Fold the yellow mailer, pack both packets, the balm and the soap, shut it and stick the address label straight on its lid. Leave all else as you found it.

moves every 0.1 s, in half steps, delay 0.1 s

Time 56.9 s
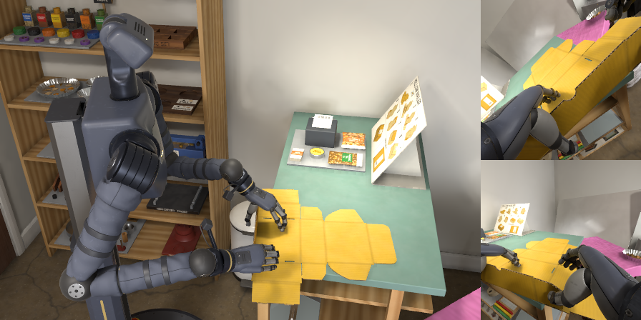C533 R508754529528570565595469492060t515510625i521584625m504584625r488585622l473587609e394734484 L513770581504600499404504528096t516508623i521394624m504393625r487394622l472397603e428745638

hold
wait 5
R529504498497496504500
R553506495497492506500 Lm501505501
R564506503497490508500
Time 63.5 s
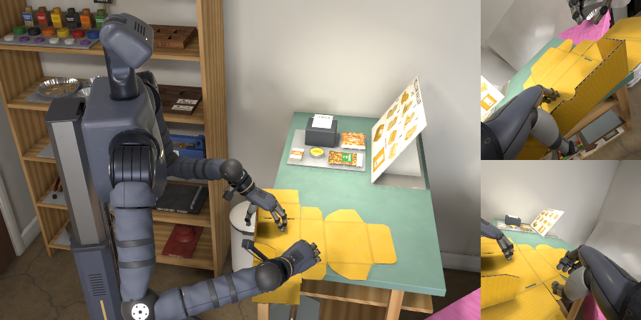C533 R536753525514579559573452548029t515527624i521570625m504572625r488573622l473574609e436735464 L513770581505600499404505528096t516508622i521394624m504394625r487394622l472397603e428745638

R530498490491472479500
R530500490491472479500
R527500492491472479500
R527502492491472479500
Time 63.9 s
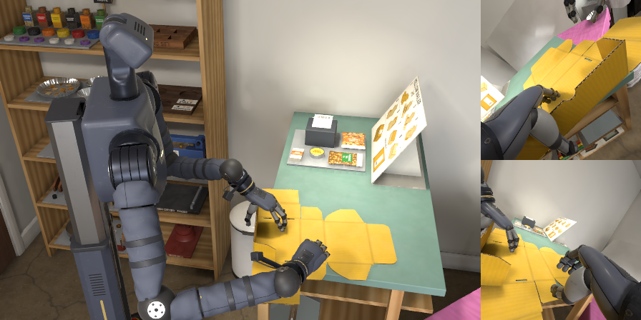C533 R542753523515581556552445565035t515522624i521572626m504572625r488573622l473574609e446734464 L513770581505600499404505528096t516508622i521394624m504394625r487394622l472397603e428745638

R530512490491472477500
R531528492495476475500
R527554498505486480500
R520576503512496488500 Lm500505501
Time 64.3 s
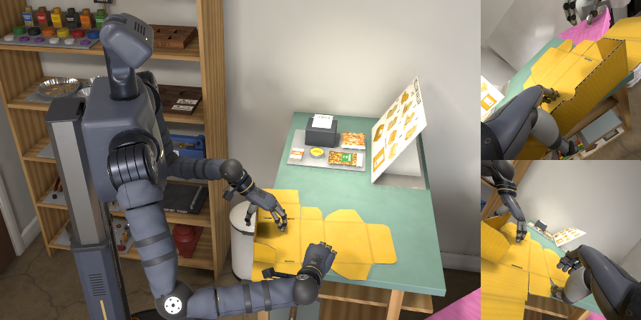C533 R548757521519580556529441575035t515522624i521572626m504572625r488573622l473574609e456733467 L513770581505600499404505528096t516508622i521394624m504394625r487394622l472397603e428745638

R515582510513502492500
R514574518511504495500
R510546530506502497500 Lm500505502
R507516535
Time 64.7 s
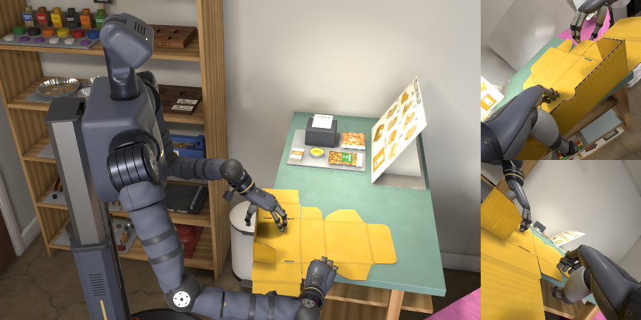C533 R550772524524574563526432569035t515522624i521572626m504572625r488573622l473574609e460737477 L513770581504600499404504528096t516508622i521394624m504394625r487394622l472397603e428745638

R503504525
hold
R502502500
hold
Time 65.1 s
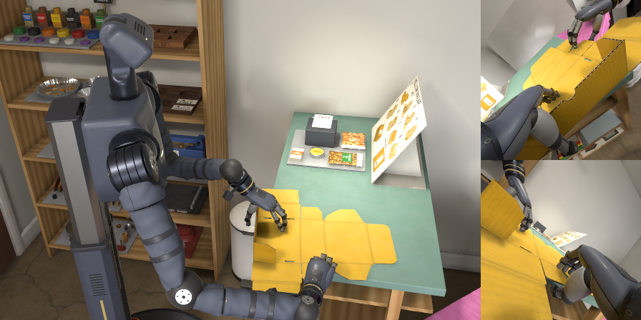C533 R551773528524573564525432569035t515522624i521572626m504572625r488573622l473574609e460738480 L513770581504600499404504528096t516508622i521394624m504393625r487394622l472397603e428745638

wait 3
Lm501505503
R502500498500500502500
R504482501494500503500
R505462505487498506500
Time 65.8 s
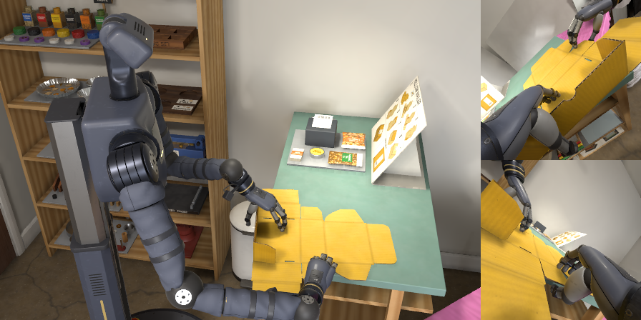C533 R551772528524574563526433569035t515522624i521572626m504572625r488573622l473574609e460738480 L513770581505600499404505528096t516508622i521394624m504394626r487394622l472397603e428745638

R504452513485494508500
R507452523483494508500
R507458533481492507500
R507464539479492505500t501501500 Lm501505501
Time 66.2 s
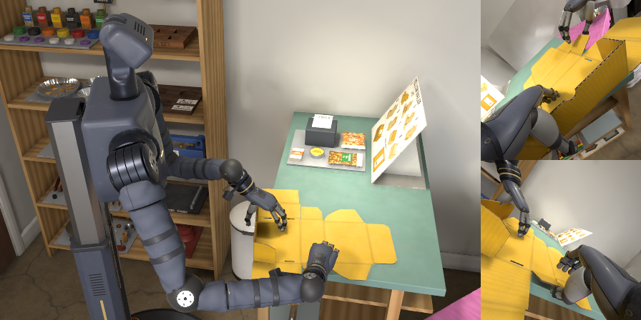C533 R551763531517583554526444578036t515521624i521572626m504572625r488573622l473574609e462735475 L513770581505600499404505528096t516508622i521394624m504394626r487394622l472397603e428745638

R507474548479492505500t501502500
R507482551483494506500
R507490551492496503500t501503500
R507500551500498500500
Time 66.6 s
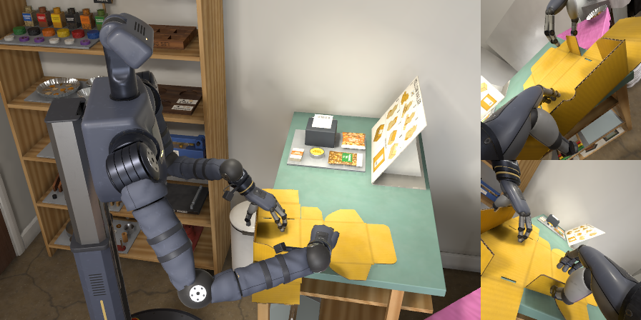C533 R552757541512590543524456587037t515520624i521572626m504572625r488573622l473574609e469732475 L513770581505600499404505528096t516508622i521394624m504394625r487394622l472397603e428745638

R505510549504498501500t500503500
R505520547506500499500 Lm500504502
R504532541508500497500t500503500
R503540533508500499500
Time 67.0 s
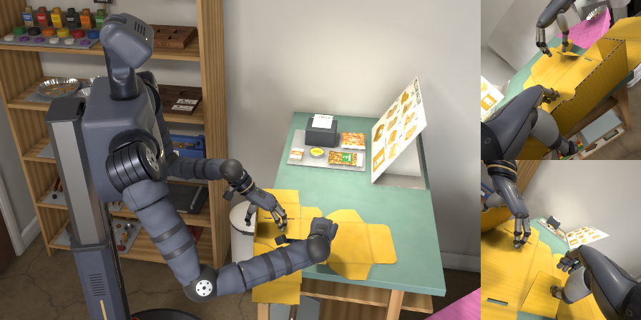C533 R553760551512588545523453585035t515522625i521572626m504572625r488573622l473574609e471733481 L513770581504600499404505528096t516508622i521394624m504394625r487394622l472397603e428745638

R503528519t501502500
hold
R504486486498500500500
R502468470494500501500
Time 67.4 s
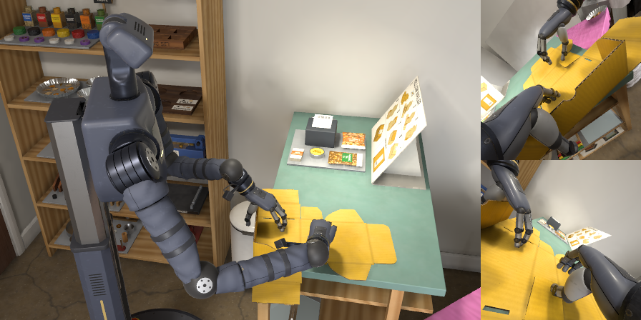C533 R552764555512587548522451584033t515524625i521572626m504572625r488573622l473574609e471735486 L513770581504600499404505528096t516508622i521394624m504393625r487394622l472397603e428745638

R502468460489498505500t500499500
R499482462487496508500t500499499
R502498472482494516500t500498500
R502510484477490519500 Lm501505501
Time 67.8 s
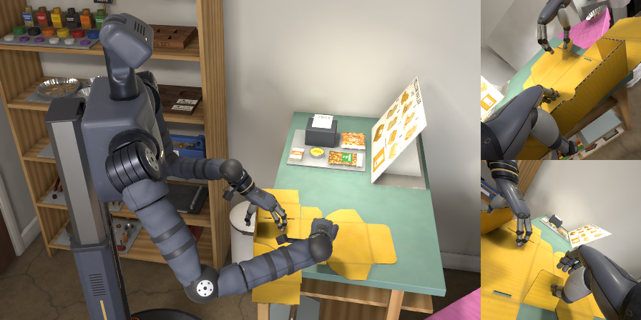C533 R552758546508591540523459588034t516523624i521572626m504572625r488573622l473574609e472732479 L513770581504600499404505528096t516508622i521394624m504393625r487394622l472397603e428745638

R503514490477488521500
R503516490477488523500
R503516490475488523500 Lm501505502
R501516490475488521500
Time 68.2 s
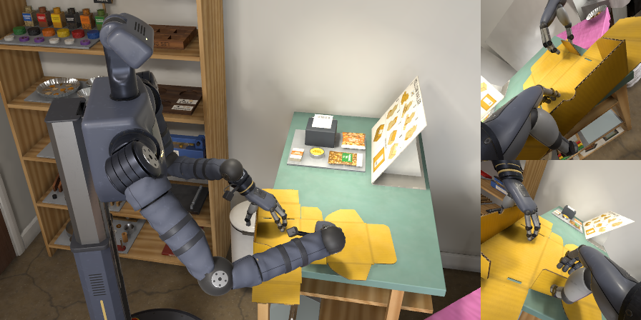C533 R551761543489597523520479596035t515522625i521572626m504572625r488573622l473574609e481726480 L513770581504600499404504528096t516508622i521394624m504393625r487394622l472397603e428745638

R501516492477488521500
R503516492477490523500
R503516492475490521500
R503516490477488519500
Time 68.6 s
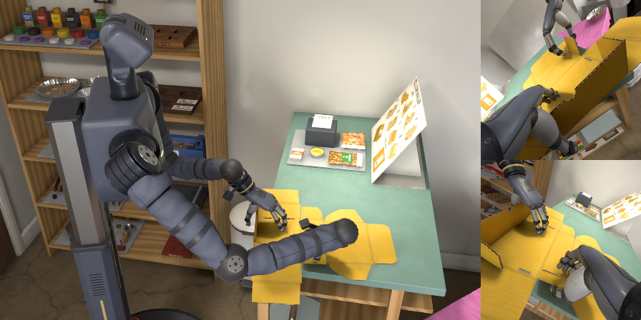C533 R550764541474596507514497599035t515522625i521572626m504572625r488573622l473574609e490720485 L513770581504600499404504528096t516508622i521394624m504393625r487394622l472397603e428745637

R503510494486492514500
R502504498
hold
hold
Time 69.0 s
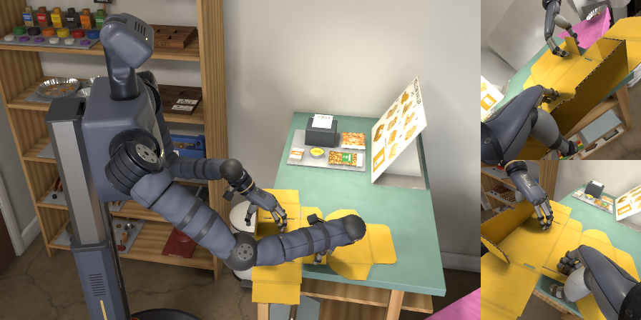C533 R550766539465593495508509599035t515522625i521572626m504572625r488573622l473574609e496715490 L513770581504600499404504528096t516508622i521394624m504394625r487394622l472397603e428745637

hold
hold
hold
Lm500505502
Rt500505500i500494500m500496501r500494500l500495500
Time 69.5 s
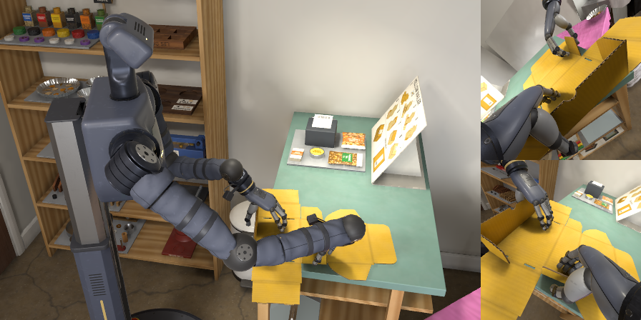C533 R550766539465594495509509599035t515522625i521572626m504572625r488573622l473574609e495716490 L513770581504600499404504528096t516508622i521394624m504393625r487394622l472397603e428745637

Lm500505503
Rt500505500i500494500m500495500r500494500l500495500
Rt499505500i500494500m500494500r500494500l500495500
Rt499505500i500494500m500494500r500494500l500495500
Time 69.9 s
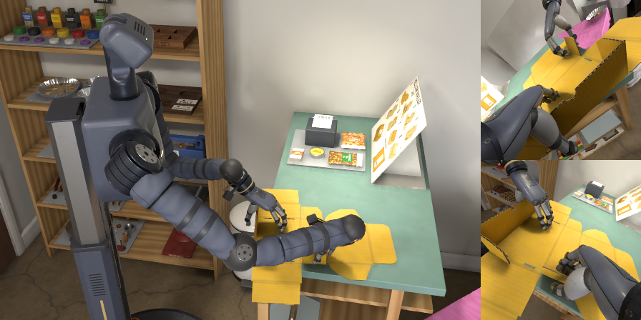C533 R550766539465594495509509599026t516527625i521566626m504568626r488567622l472569609e495716490 L513770581505600499404505528096t516508622i521394624m504394626r487394622l472397603e428745638

Rt500505500i500493500m500494500r500494500l500495500
Rt500505500i500493500m500494500r500494499l500495500
Rt500505500i500493500m500494500r500494500l500495500 Lm501505501
Rt500505500i500493500m500494500r500494500l500494500
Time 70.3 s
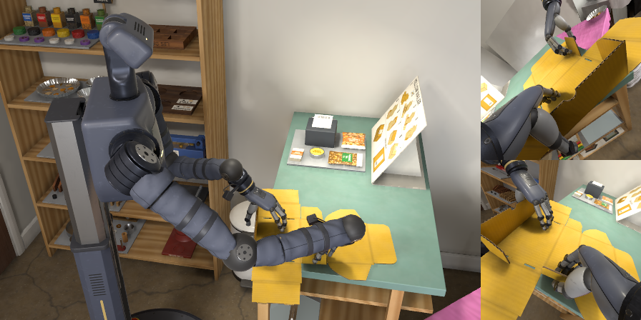C533 R550766539465594495509509599012t515532625i521558626m504561626r488560622l472563609e495716490 L513770581505600499404505528096t516508622i521394624m504394626r487394622l472397603e428745638

Rt500505499i500494499m500494499r500495500l500494500
Rt500505500m500494500r500495500l500494500
Rt500502500i500497499m500499500r500494500l500492500
Rt501506498i500495498m500500499r500498499l501493500
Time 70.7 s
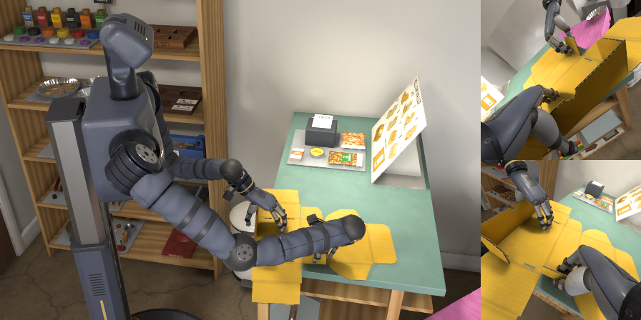C533 R550766539465594495509509599002t515536625i521552626m504554626r487554622l472556609e495716490 L513770581505600499404505528096t516508622i521394624m504394625r487394622l472397603e428745638

Rt501511496i500494498m500499498r500497498
Rt501513495i499493498r501496498
Ri499494498r501497499
Ri499493497m500498499
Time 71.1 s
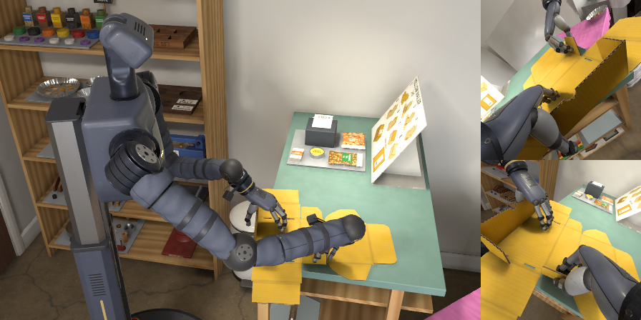C533 R550766539465594495508509599000t515537624i521551626m504553625r487553622l473549609e495716490 L513770581505600499404505528096t516508622i521394624m504394625r487394622l472397603e428745638

hold
Ri500495498
Lm500505501
hold
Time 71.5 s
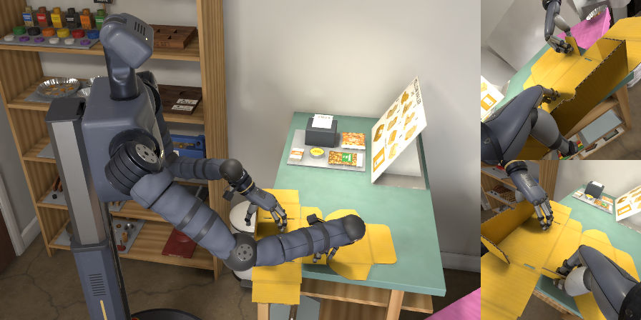C533 R550766539465594495508509599000t515536624i521549625m504552624r488552622l473549609e495716490 L513770581504600499404505528096t516508622i521394624m504394625r487394622l472397603e428745638

R502502498
Lm500505502
R502502498
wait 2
R502502498
Lt501500500
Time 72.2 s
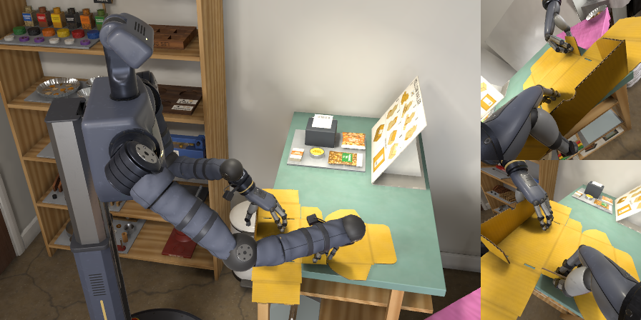C533 R550766539465594495509509599000t515536624i522549625m504552624r488552622l473549609e495716490 L513770581504600499404504528096t516508622i521394624m504393625r487394622l472397603e429745637

hold
hold
R494496499498500484500 Lm500505503
R486490500497500467500
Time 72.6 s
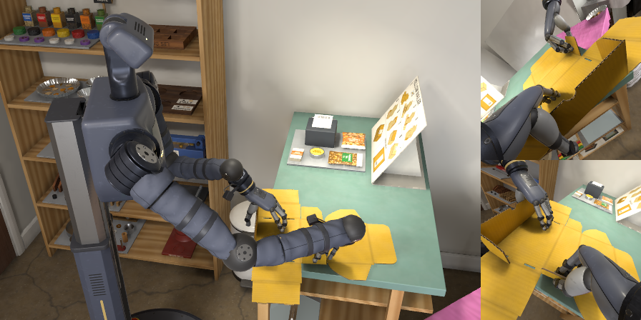C533 R550766539466594495509509599000t515536624i522549625m504552624r488552622l473549609e495716490 L513770581504600499404504528096t516508622i521394624m504394625r487394622l472397603e429745637

R480486499497500463500 Lt499500500
R480486499497500463500t503513496i499497499r500496498e455518443
R479486503497500461500
R479486505497500461500
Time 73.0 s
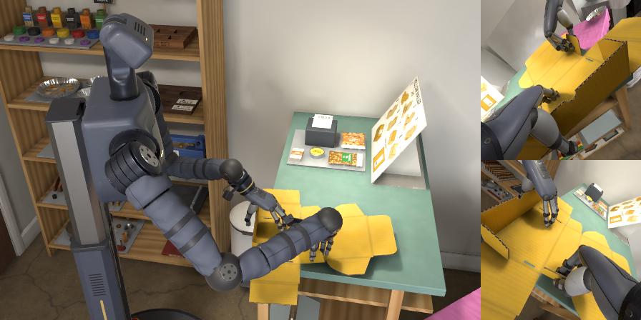C533 R547763539494599492511509599000t515536624i521550625m504552624r487551622l473549609e486721478 L513770581505600499404505528096t516508622i521394624m505394626r487394622l472397603e428745638

R477488505497500461500t503514495i499495498r501498499
R477490505497500461500 Lm499503501
R475492505499500462500 Lm498502501
R475492507499500462500
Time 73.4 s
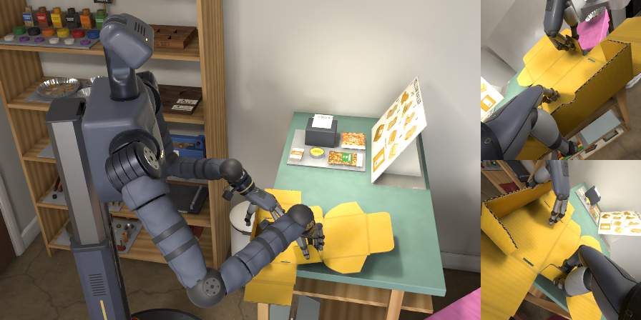C533 R543762539522597489514508599000t515537624i521550625m504552624r488551621l473549609e476724469 L513770581505600499404505529096t515509622i521394624m506396626r487394622l472397603e428745638

R475494509497500461500 Lm497501501
R473498508497498461500 L499520508
R473502508499498462500t502513496r500499499 Lm497500501
R473504508499500462500 Lm496500501
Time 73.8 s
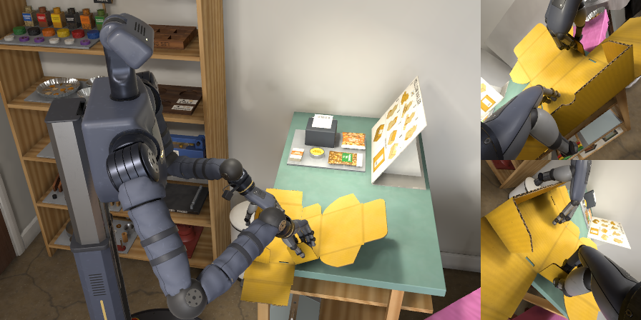C533 R539761539549586488516505599000t515537624i520550625m504552624r488550621l473549609e464726463 L513770581504600499404505529096t515509622i521394624m506395626r487394622l472397603e428745638

R473508508499500462500
R473510508499500465500r500501500 Lm496500501
R481510505499500480500 L501520504
hold
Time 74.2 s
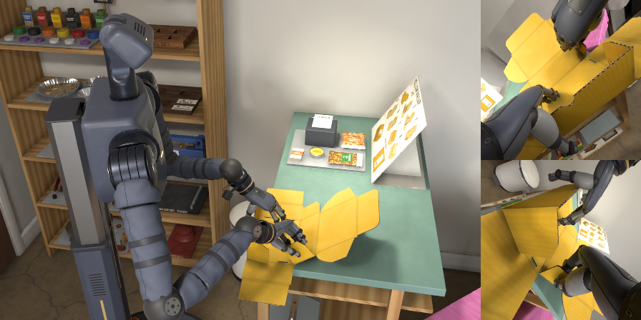C533 R535761540570570487517502599000t513536624i520550625m504552624r488551621l473549609e451731461 L513770581504600499404505529096t515509622i521394624m505395625r487394622l472397603e428745638

Rt506514495 Lt501500500m496499500
hold
R495506503 Lm496499501
hold
Lm497499501
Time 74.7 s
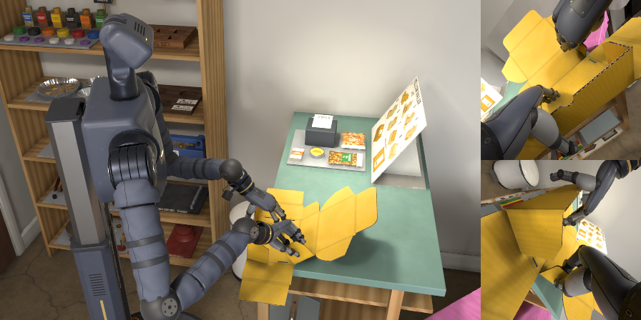C533 R535761540571569486517502598000t513536624i520550625m504552624r488551621l473549609e449731461 L513770581504600498404504529096t516508622i521394624m504394625r487394622l472397603e428745638

R497506504500498502500
hold
Lm497498501
R497506504500500502500
